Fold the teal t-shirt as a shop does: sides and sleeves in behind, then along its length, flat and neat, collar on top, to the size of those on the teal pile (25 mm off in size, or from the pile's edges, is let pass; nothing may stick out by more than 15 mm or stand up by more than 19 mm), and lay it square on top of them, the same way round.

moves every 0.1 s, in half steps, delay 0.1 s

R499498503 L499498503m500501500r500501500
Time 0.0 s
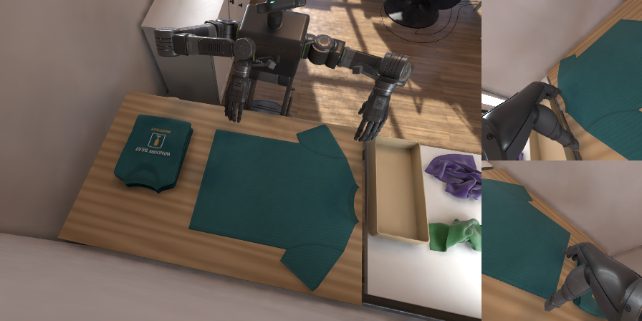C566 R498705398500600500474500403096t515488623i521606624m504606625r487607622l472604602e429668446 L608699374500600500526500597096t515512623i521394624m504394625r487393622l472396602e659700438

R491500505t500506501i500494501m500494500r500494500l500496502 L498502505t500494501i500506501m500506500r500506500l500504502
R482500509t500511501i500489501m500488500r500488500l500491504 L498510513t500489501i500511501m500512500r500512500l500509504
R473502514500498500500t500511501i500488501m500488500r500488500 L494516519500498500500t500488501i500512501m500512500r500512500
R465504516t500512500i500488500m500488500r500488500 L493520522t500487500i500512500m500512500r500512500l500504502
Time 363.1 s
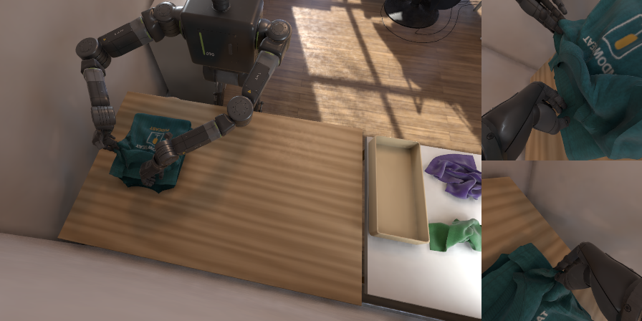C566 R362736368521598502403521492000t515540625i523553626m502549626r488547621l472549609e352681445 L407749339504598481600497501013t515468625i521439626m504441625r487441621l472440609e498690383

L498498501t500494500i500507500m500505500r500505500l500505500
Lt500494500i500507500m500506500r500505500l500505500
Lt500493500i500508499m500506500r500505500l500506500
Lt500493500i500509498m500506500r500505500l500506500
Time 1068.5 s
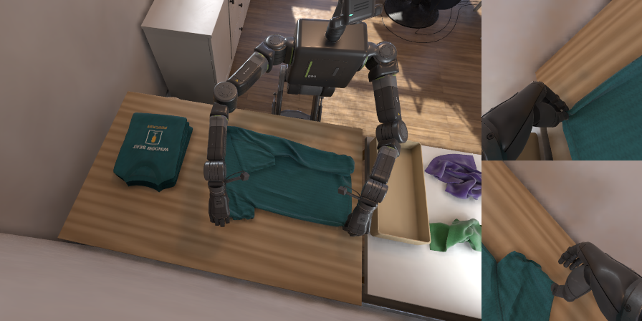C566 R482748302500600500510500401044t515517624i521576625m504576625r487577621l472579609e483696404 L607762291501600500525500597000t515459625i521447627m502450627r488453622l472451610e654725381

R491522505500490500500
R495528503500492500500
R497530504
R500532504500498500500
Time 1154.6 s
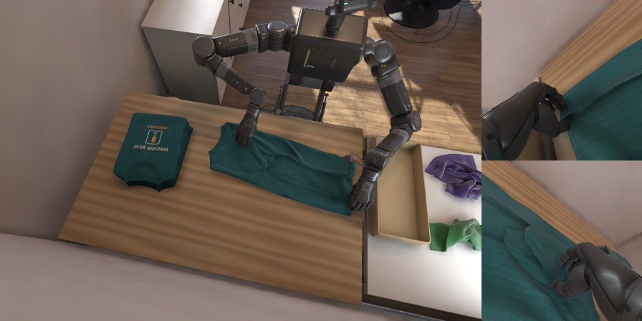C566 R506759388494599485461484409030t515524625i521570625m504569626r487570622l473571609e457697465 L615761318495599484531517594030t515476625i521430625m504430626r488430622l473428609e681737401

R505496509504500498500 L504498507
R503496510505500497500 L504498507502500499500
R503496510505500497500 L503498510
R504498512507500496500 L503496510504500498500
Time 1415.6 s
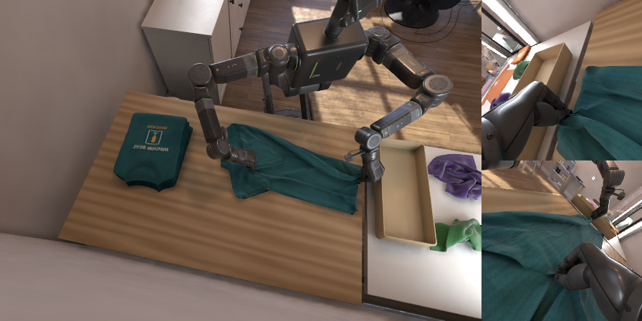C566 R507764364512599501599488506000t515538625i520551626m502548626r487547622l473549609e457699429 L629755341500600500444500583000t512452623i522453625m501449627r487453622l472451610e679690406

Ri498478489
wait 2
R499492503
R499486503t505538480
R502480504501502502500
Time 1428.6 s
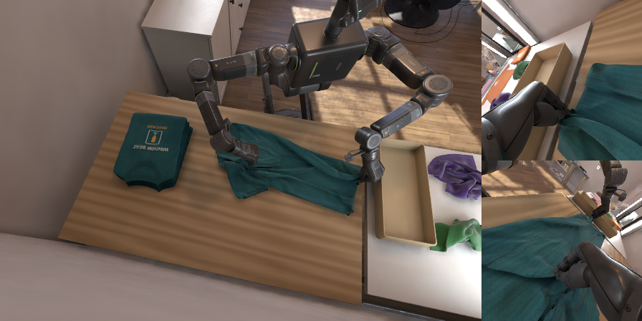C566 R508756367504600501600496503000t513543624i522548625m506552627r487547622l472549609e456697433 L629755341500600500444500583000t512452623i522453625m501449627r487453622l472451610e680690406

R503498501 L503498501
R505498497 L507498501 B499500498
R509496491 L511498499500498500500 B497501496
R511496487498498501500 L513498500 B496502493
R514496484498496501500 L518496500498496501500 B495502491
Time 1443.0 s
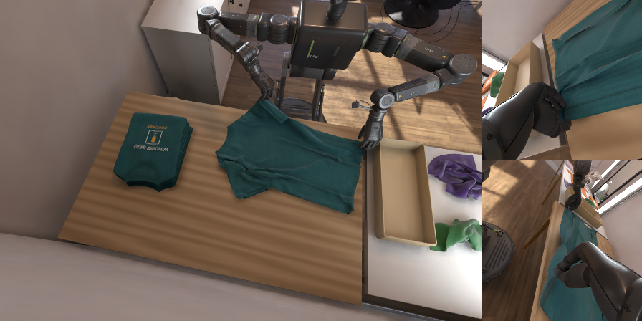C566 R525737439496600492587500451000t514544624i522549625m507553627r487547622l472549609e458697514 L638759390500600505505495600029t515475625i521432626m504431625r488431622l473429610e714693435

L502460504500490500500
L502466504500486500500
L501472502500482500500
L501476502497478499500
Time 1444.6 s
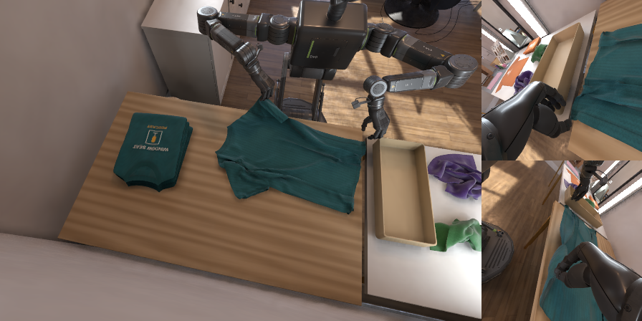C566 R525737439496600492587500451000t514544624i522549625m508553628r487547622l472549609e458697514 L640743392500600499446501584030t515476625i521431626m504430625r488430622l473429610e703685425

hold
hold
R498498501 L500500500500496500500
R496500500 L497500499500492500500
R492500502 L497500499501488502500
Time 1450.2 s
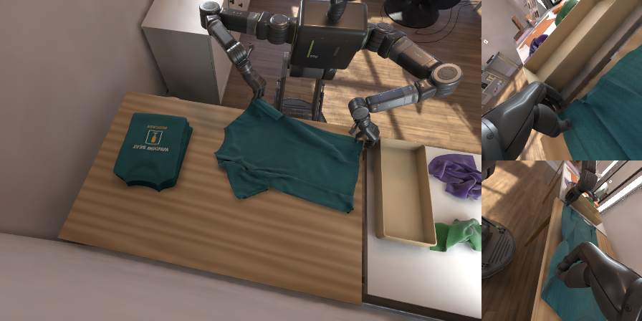C566 R516739441496600492587500451000t514544624i522549625m508553628r487547622l472549609e461697522 L641764389501600500411501545022t515472625i521435626m504434625r488435622l473432610e688685414

L496500502t500495500i500506500m500505500r500506500l500505500
L497500504499500498500t500495500i500506500m500505500r500506500l500506500
L499498503t500495500i500506500m500505500r500506500l500506500
L499498503499500498500t500495500i500507500m500505500r500506500l500506500
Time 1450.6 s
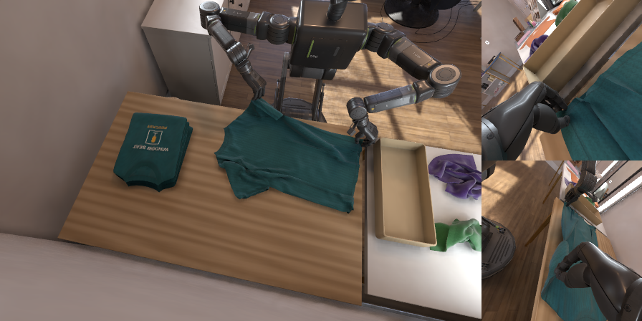C566 R516739441496600492587500451000t514544624i522549625m508553628r487547622l472549609e461697522 L640764389502600499411502545011t515466625i521442626m504440625r488442622l473439610e687685413

L496498502t500495500i500507500m500505500r500506500l500506500
L496500502499500498500t500494500i500507499m500505500r500506499l500506500
L496500502t500494500i500508498m500505500r500506499l500506500
L497500504t500493500m500505500r500506500l500506500
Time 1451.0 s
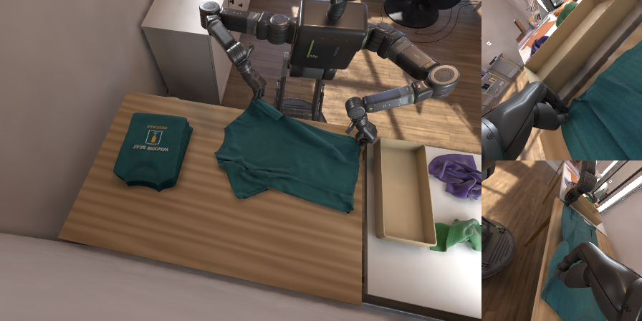C566 R516739441496600492587500451000t514544624i522549625m508553628r487547622l472549609e461697522 L639764390503600499411504545001t515462625i521448626m504445626r488448622l473445610e686685413

L497500504t500492499m500506500l500505499
L499500503i499503499m500506500
L499500503t501489496i499506498m500503498
Lt503475490i498513495m500506496
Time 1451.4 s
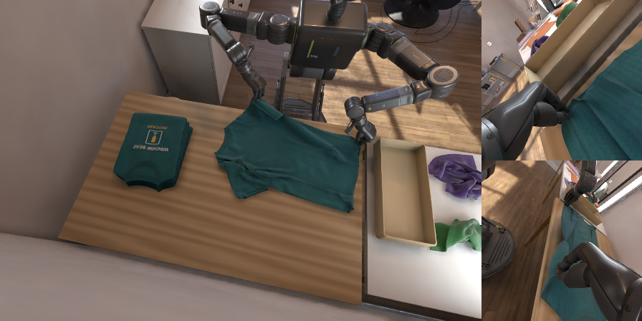C566 R516739441496600492587500451000t514544624i522549625m508553628r487547622l472549609e461697522 L639764390503600499411504545000t515460626i521450626m504449627r488453622l473451609e685686412

Lt504463482i498520491m501509494
Lt506461480i498521490m501511494
hold
Lt507463480
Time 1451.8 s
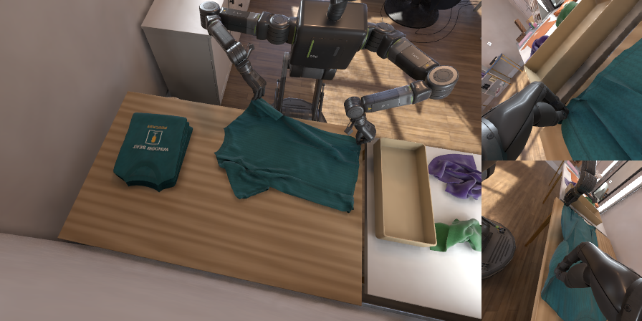C566 R516739441496600492587500451000t514544624i522549625m508553628r487547622l472549609e461697522 L639764390503600499411504545000t512456625i521452625m503449626r488453622l473451609e685686412

hold
hold
L500492500
L502484499
L501478497501502502500
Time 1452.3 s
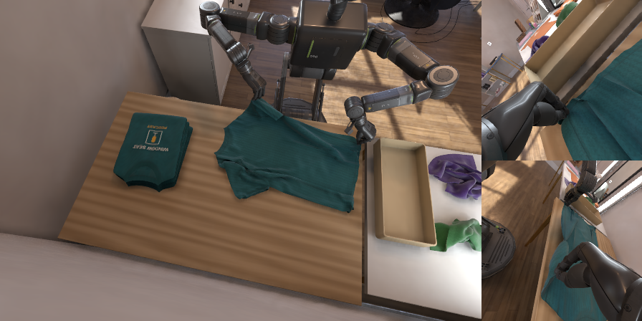C566 R516739441496600492587500451000t514544624i522549625m508553628r487547622l472549609e461697522 L638763390503600499411504545000t512455624i521453625m502449626r488453622l473451609e685685412

L501476497502502504500
L501474497
L503476496501500502500
L501478497501500502500
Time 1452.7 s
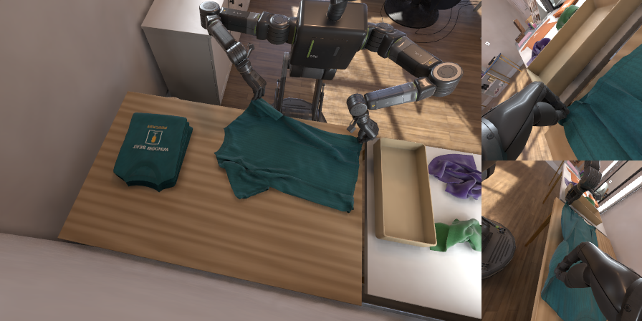C566 R516739441496600492587500451000t514544624i522549625m508553628r487547622l472549609e461697522 L638758390502600500411502546000t512455624i521453625m502449626r488453622l473451609e686683413

L501482497
L502490499501500502500
L503496501
hold
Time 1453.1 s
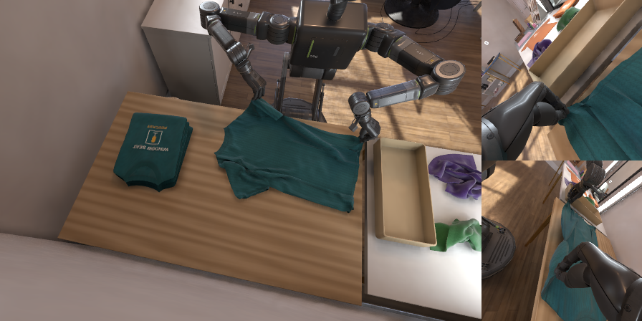C566 R516739441496600492587500451000t514544624i522549625m508553628r487547622l472549609e461697522 L638755389500600500411500545000t512455624i521453625m502449626r488453622l473451609e687681414

hold
R501494497 L502492499e501490502
R500488496 L501486497e499484503
R499486494498498501500 L500482496
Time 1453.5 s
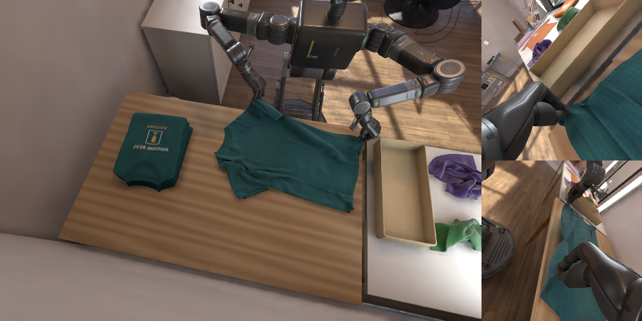C566 R516738441496600492587500451000t514544624i522549625m508553628r487547622l472549609e460697522 L638754389500600500411500546000t512455624i521453625m502449626r488453622l473451609e688681415

R499484494 L500480496500502500500
R499482494498498501500 L500478496
R499480489498496501500 L502472495500502500500
R499480489498496501500 L502472495500504500500
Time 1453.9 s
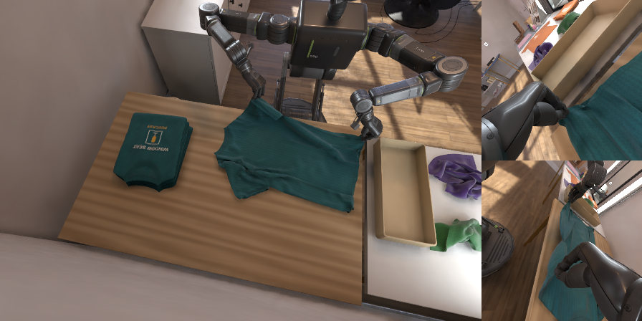C566 R515735439496600491588499453000t514544624i522549625m508553628r487547622l472549609e460697520 L638750388500600500411500546000t512455624i521453625m502449626r488453622l473451609e688678415

R497480490498496501500 L501472493
R497480490 L501472493500502500500e499478507
R497480490496498502500 L502474495500502500500e499476507
R498482492496496502500 L500476496e497476506
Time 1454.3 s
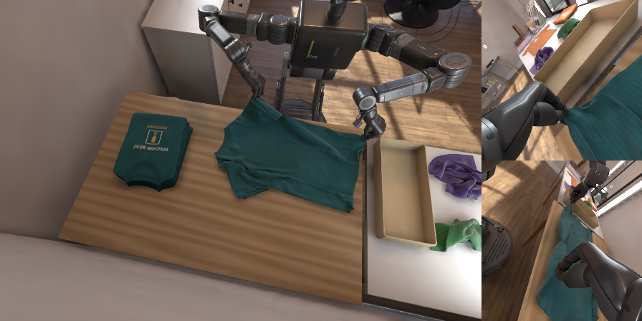C566 R514731436496599490589499455000t514544624i522549625m508553628r487547622l472549609e459697517 L638744386500600500412500548000t512455624i521453625m502449626r488453622l473451609e688675417

R499482494 L501478497500502500500e495474507
R501486493 L501482497
R499488494498498501500 L501484497500502500500
R501492497 L501490497
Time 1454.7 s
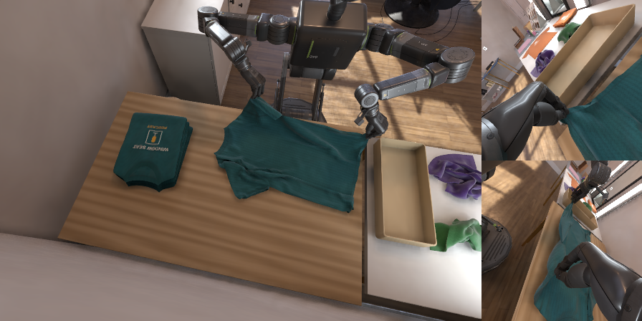C566 R514728435495599488590499457000t514544624i522549625m508554628r487547622l472549609e459697515 L638740385501600500413500549000t512455624i521453625m502449626r488453622l473451609e688670418

hold
L503498501
hold
hold
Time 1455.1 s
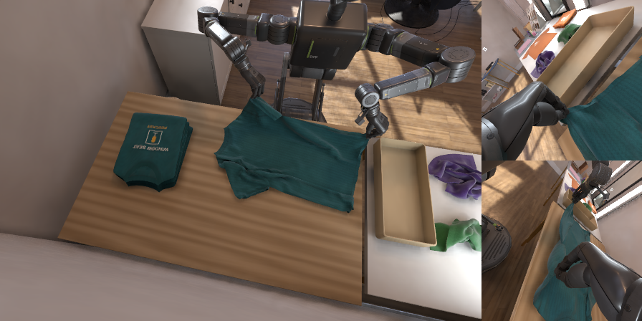C566 R513727434495599488590499457000t514544624i522549625m508554628r487547622l472549609e459697514 L638739385501600500413500550000t512455624i521453625m502449626r488453622l473451609e688669418

hold
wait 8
R499490494 L501490497
R495482487498498501500 L501478493500502500500
R492476481496498502500 L499472489
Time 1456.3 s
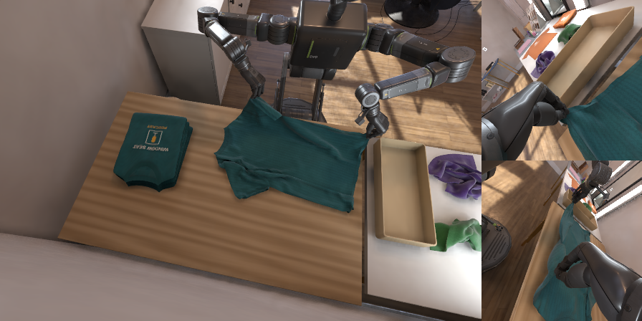C566 R513727434495599488590499457000t514544624i522549625m508554628r487547622l472549609e458697514 L638738385501600500413500550000t512454624i521453625m502449626r488453622l473451609e688669418

R490474481495498503500 L500468487498502501500
R491472478495498503500 L499466485
R491470475495498503500 L498466483500502500500e491470509
R490468472495496503500 L496466480500504500500e483460511
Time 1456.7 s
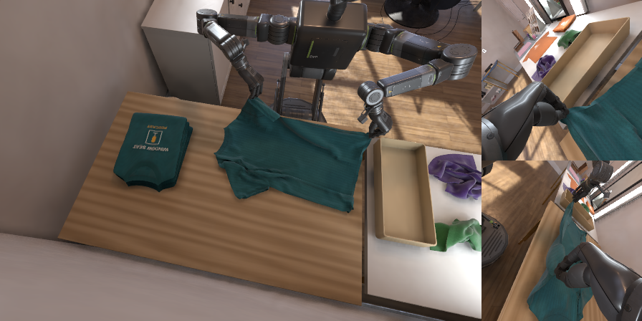C566 R511722429494599484591499459000t514544624i522549625m508554628r487547622l472549609e458696510 L637732382500600500414500551000t512454624i521453625m502449626r488453622l473451609e688667419

R489468470495496503500 L494464476500504500500e486470507
R489468467495498503500 L495466473e489486501
R490468464495498503500 L494466472500502500500e486488499
R490468464 L493470470500504500500
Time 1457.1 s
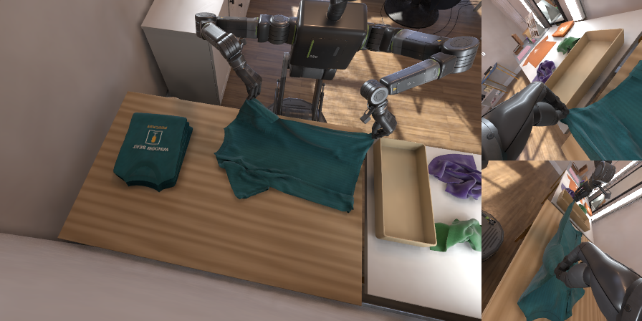C566 R508715422493598480592499461000t514544624i522549625m508554628r487547622l472549609e457695503 L636725377500600500415500553000t512454624i521453625m502449626r488453622l473451609e685661421

R490468464496498502500 L492470468
R492470468496498502500 L492474468
R492472468496498502500 L490476469498502501500
R494474472t506534481 L491480471
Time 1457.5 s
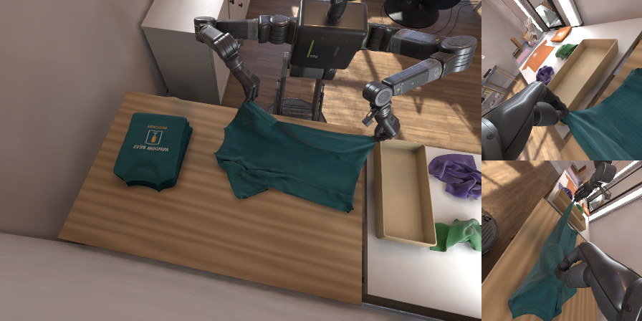C566 R505708413492597478593499462000t514544624i522549625m508554628r487547622l472549609e457693493 L633718368500600500416500554000t512454624i521453625m502449626r488453622l473451609e680659420

R496478475496498502500 L492482472
R495480478 L494486476500502500500
R495484482 L494488480
R500490491 L499492489
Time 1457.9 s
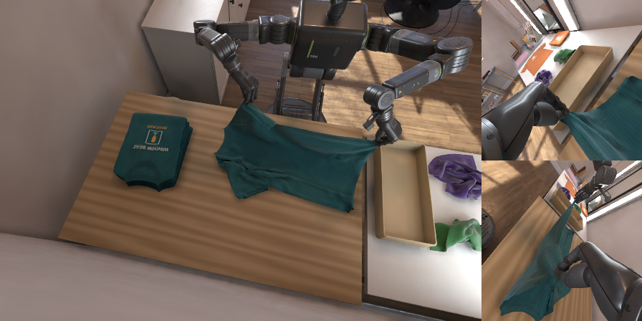C566 R504705408492597477593499463000t514544624i522549625m508554628r487547622l472549609e458692488 L631715363500600500417500555000t512454624i521453625m502449626r488453622l473451609e677659418

hold
hold
hold
hold
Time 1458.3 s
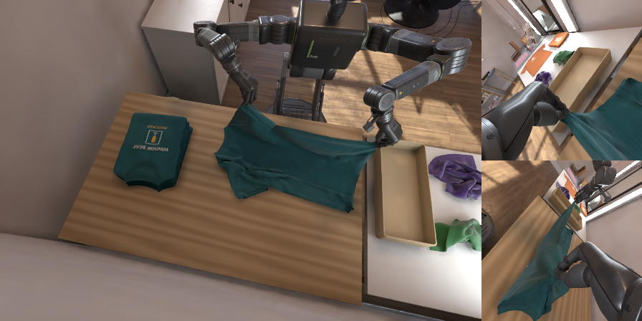C566 R503704407491597476593499463000t514544624i522549625m508554628r487547622l472549609e458692487 L631714361500600500417500556000t512454624i521453625m502449626r488453622l473451609e676659418

hold
hold
L504498503
hold
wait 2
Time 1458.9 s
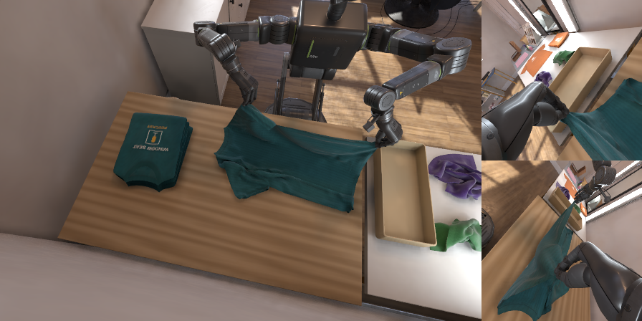C566 R503704407492597476593499463000t514544624i522549625m508554628r487547622l472549609e458692487 L631714362500600500417500556000t512454624i521453625m502449626r488453622l473451609e676659418

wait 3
R503502505 L503502505
R503506510 L505504509
R504510512 L507508512
R503512514 L507508514
R504516516 L508510516
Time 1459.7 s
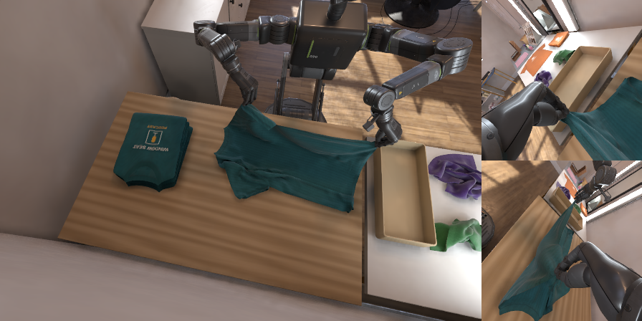C566 R503705408492597476593499463000t514544624i522549625m508554628r487547622l472549609e458692489 L631716363500600500417500556000t512454624i521453625m502449626r488453622l473451609e677659418

R505516518 L508512516e507498505
R505516518 L509512518
R505518518 L508512519
R505518518 L509512518
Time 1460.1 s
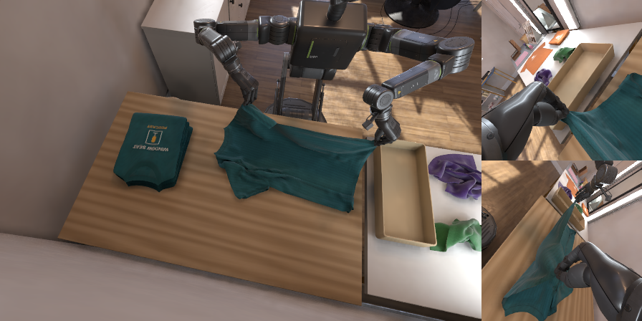C566 R504710411491597476593499463000t514544624i522549625m508554628r487547622l472549609e457694493 L633719366500600500417500556000t512454624i521453625m502449626r488453622l473451609e680659419

R505518518 L508512516
R504516516 L507510514
R503514514 L507510514
R503512514 L507510512
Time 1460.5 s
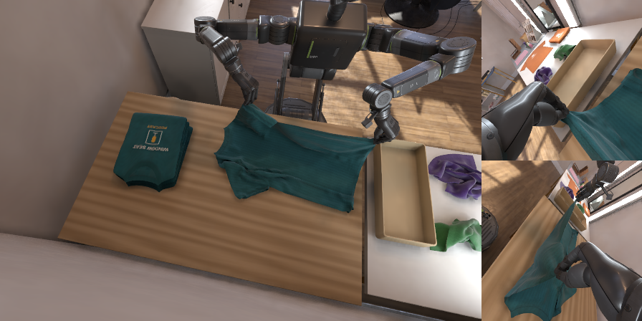C566 R505714414492597476593499463000t514544624i522549625m508554628r487547622l472549609e457695497 L634721369500600500417500556000t512454624i521453625m502449626r488453622l473451609e682660420

R504508512 L506506511
L504502507
hold
hold
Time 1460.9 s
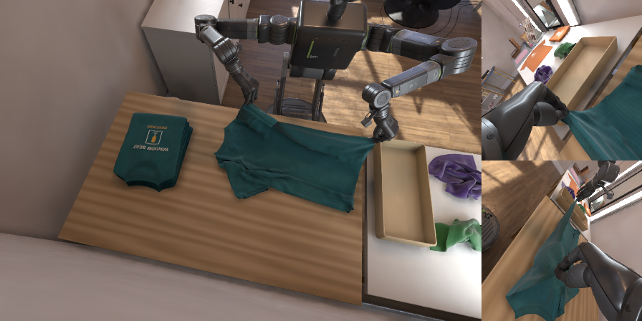C566 R505716416492597476593499463000t514544624i522549625m508554628r487547622l472549609e457695500 L635723371500600500417500556000t512454624i521453625m502449626r488453622l473451609e683661420

hold
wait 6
R505502504 L506502506
R508504507 L507508510
R509506509 L509512513
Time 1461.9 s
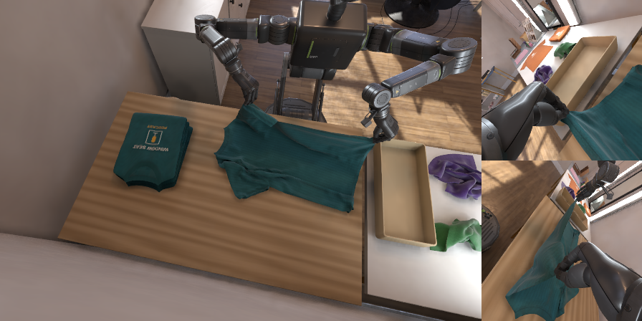C566 R505716416492597476593499463000t514544624i522549625m508554628r487547622l472549609e457695500 L635723371500600500417500556000t512454624i521453625m502449626r488453622l473451609e683661420

R510508511 L510512515
R510510511 L510514515
R512510510 L510516515
R513510511 L511516517
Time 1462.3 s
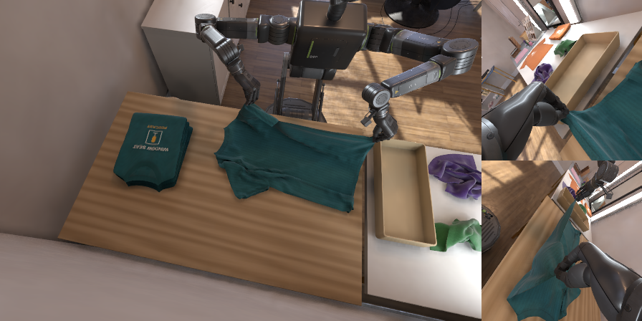C566 R506719418491597476593499463000t514544624i522549625m508554628r487547622l472549609e457696502 L636727374500600500417500556000t512454624i521453625m502449626r488453622l473451609e685662420

R511510512 L511516517
R510508511 L508514516
R512508510 L508514516
R509508509 L509512513
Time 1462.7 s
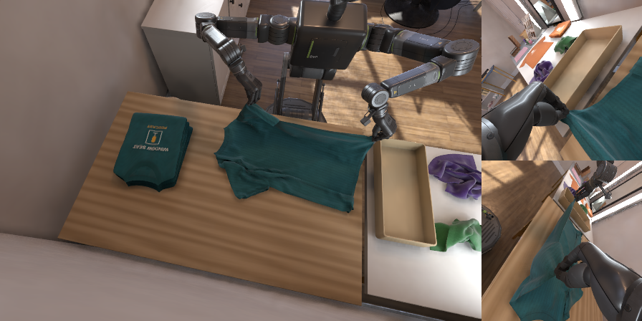C566 R509722420492597476593499463000t514544624i522549625m508554628r487547622l472549609e457696504 L638731378500600500417500556000t512454624i521453625m502449626r488453622l473451609e688664421

R506506508 L507510510
R505502504
L502500504
Le496492502
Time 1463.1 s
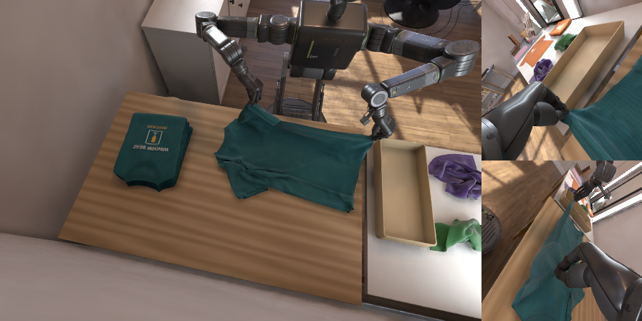C566 R510723421491597476593499463000t514544624i522549625m508554628r487547622l472549609e457696505 L639733379500600500417500556000t512454624i521453625m502449626r488453622l473451609e689665421

hold
hold
hold
L503498501
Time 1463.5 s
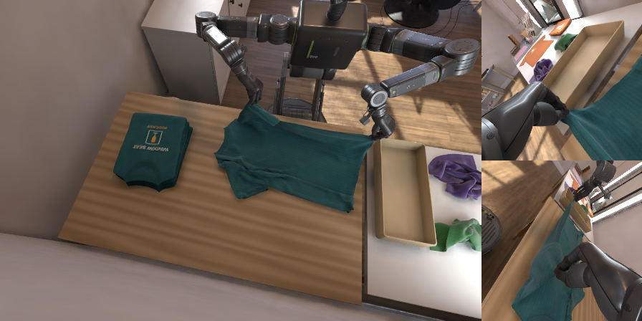C566 R510723421492597476593499463000t514544624i522549625m508554628r487547622l472549609e457696505 L639733379500600500417500556000t512454624i521453625m502449626r488453622l473451609e689664421

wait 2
R499496489503496501500 L500496491
R495498478506494499500 L496494480500502500500
R493498470508492498500 L493494470
R491500466508490498500 L491494466500504500500
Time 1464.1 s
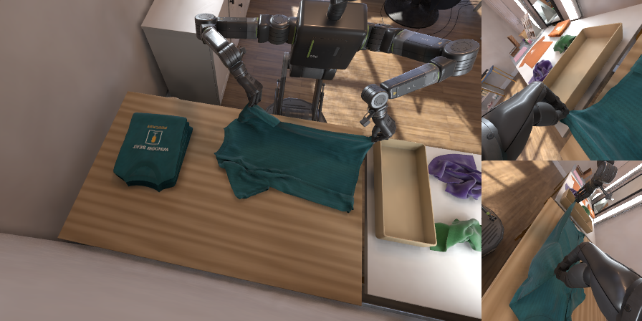C566 R509723417493598480594500467000t514544624i522549625m508554628r487547622l472549609e457696499 L638732375500600500417500556000t512454624i521453625m502449626r488453622l473451609e687664420

R491500462508490498500e499492451 L492496464
R490502460510490497500 L491496462498504501500
R490506460508490498500 L491498462
R491518457508490498500 L490504460500504500500
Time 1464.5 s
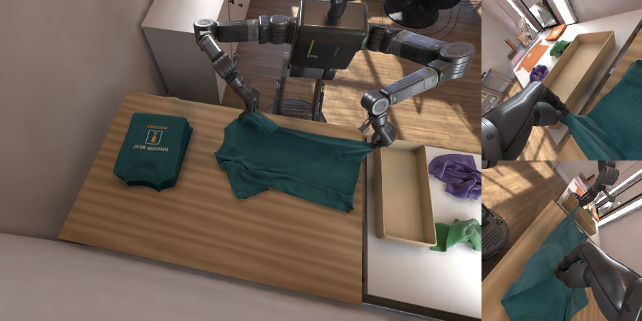C566 R506724409497599486597500474000t513544624i522549625m508554628r487547622l472549609e458695488 L636731367500600500419500558000t512454624i521453625m502449626r488453622l473451609e683665418

R491524457508490498500 L489510458
R490528455508490498500 L488518456498504501500
R489530458506490499500 L491526457e473514483
R492530459507490501500 L492528459500504500500
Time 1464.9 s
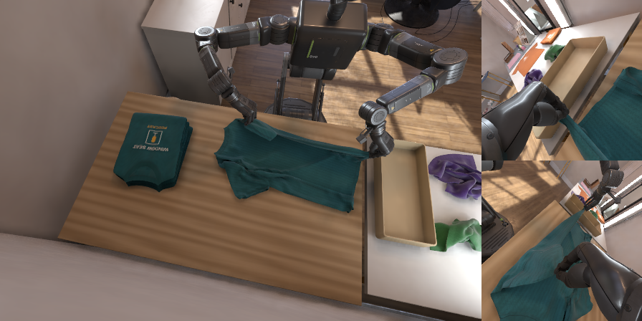C566 R504730400499600492598499481000t513544624i522548625m508554628r487547622l472549609e459696480 L633735358500600500420500560000t512454624i521453625m502449626r488453622l473451609e679668415

R491528462507492501500 L491526462
R492530464504494500500 L490528464498502501500
R493528465504494500500 L490526469498504501500
R493526470504494500500 L494526472
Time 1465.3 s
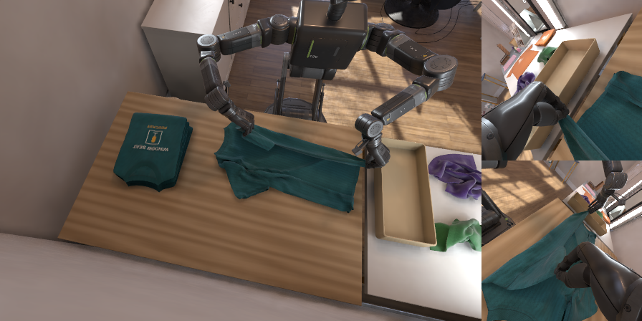C566 R501738391500600497599500487000t513544624i522548625m508554628r487547622l472549609e463698467 L630742349500600501422500562000t512454624i521453625m502449626r488453622l473451609e672673411

R495524473503494501500 L495524473
R495524478503494501500 L495522478497502499500
R497522481503494501500e515502469 L495520482498504501500
R497516486 L497516486
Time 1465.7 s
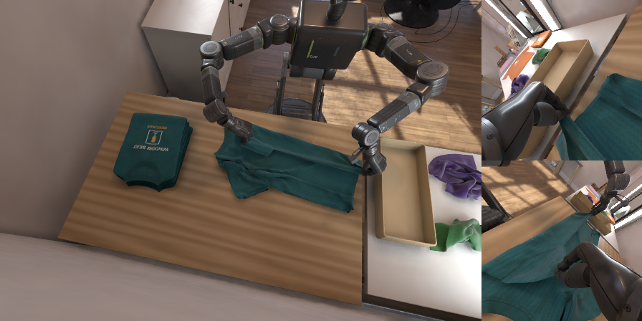C566 R500743386500600500600500491000t513545624i522548625m508555629r487547622l472549609e466699461 L629747344500600500423500563000t512454624i521453625m502449626r488453622l473451609e669676409

R500506491500500500500 L501510493
hold
hold
R501498502500500500500
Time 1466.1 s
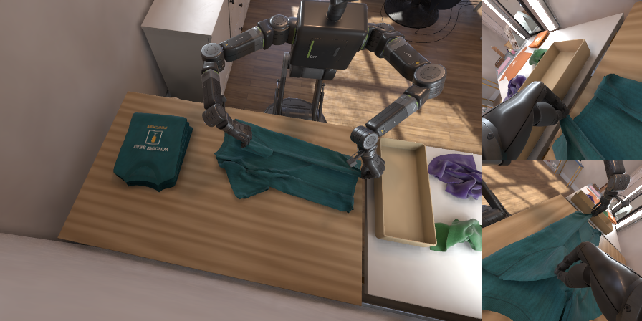C566 R500745384500600500600500492000t512545624i521548625m509556629r487547622l472549609e467700459 L628749342500600500423500564000t512454624i521453625m502449626r488453622l473451609e668678408

hold
R503498501
hold
hold
hold
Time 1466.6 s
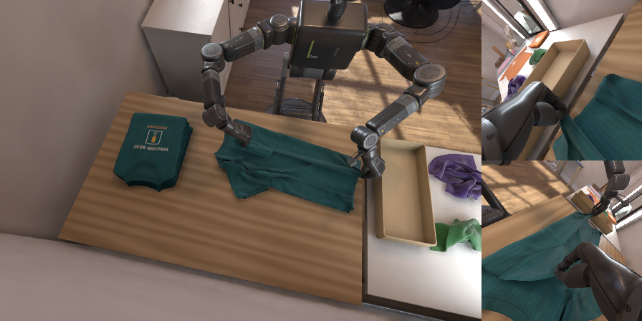C566 R499745384501600500600499492000t512545624i521548625m509556629r487547622l472549609e468700458 L628749342500600500423500564000t512454624i521453625m502449626r488453622l473451609e668678408

R502502499500498500500 L501502497
R501510493 L500508496500502500500
R501516488500498500500 L498512492
R501518488500498500500 L500514491
R502520487500496500500 L498518492500502500500
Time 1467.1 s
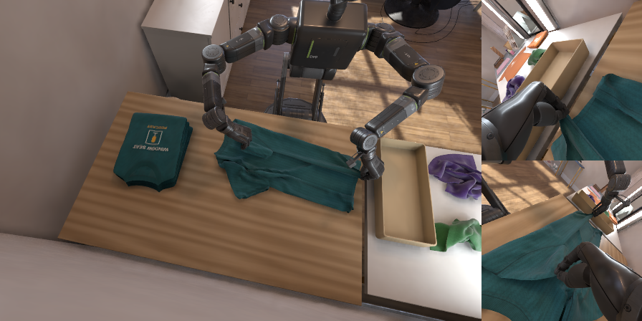C566 R499747382501600500600499493000t512545624i521548625m509556629r487547622l472549609e469701457 L628751341500600500424500565000t512454624i521453625m502449626r488453622l473451609e667680407

R501524488 L500520491e483510493
R501524488501498502500 L500520491499502498500
R501526488 L499518494
R502524490498498501500 L500518496500502500500
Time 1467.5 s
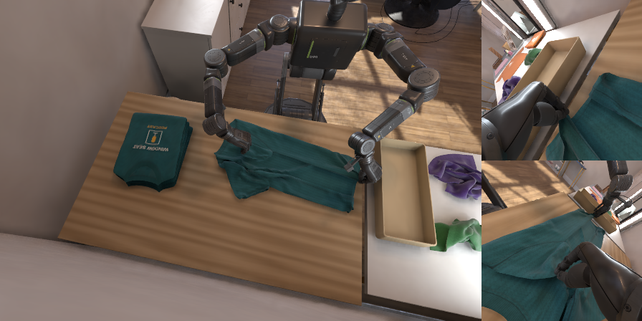C566 R499754379500600501600500496000t512545624i521548625m509556629r487547622l472549609e472704452 L627756338501600500424501566000t512454624i521453625m502449626r488453622l473451609e664682406

R501522493 L501518497
R502518495500498500500 L501514497498502501500
R502514495500498500500 L501512497
hold
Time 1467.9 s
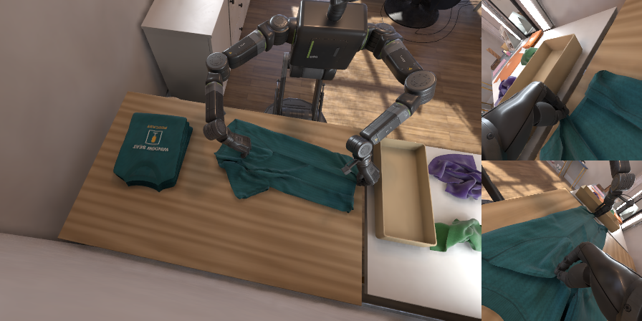C566 R499758377500600501600500497000t512545624i521548625m509556629r487547622l472549609e473705450 L627759337501600500425501566000t512454624i521453625m502449626r488453622l473451609e663684406

R501500502
hold
hold
hold
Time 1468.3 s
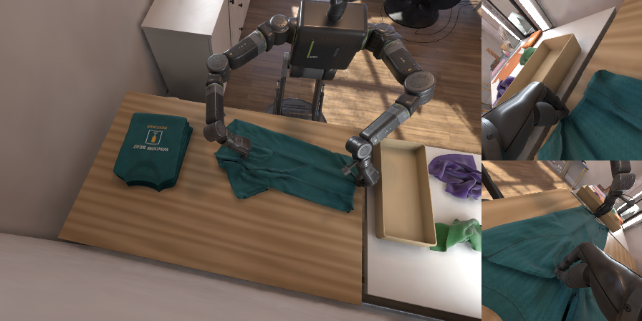C566 R499760377500600501600500497000t512545624i521548625m509556629r487547622l472549609e474706450 L627760337500600500425501567000t512454624i521453625m502449626r488453622l473451609e663685406

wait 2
R504494498 L500500500t507469484i498516492m503509495r500498500l499498501
R503490494 L499500498500498500500t505488494i499503498m502500498r499493500l498493501
R502490492 L499500498t503510500i501488501m501489500r499484500l499484501
R502492495 L501500497500496500500t502516501i501485500m500488499r500487500l501487500
